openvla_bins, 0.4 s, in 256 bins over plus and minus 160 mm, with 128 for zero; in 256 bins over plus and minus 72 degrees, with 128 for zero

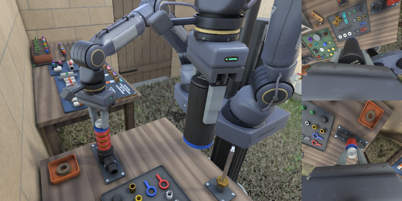R -164 72 608, 0 86 52, -89 -24 39, 31. L 95 9 341, 0 85 52, -13 -51 85, 57. Base. Camera 556, 0 -85 -52

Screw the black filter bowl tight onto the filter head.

129 128 129 128 128 128 112 128 128 128 128 128 128 110 128 128 128
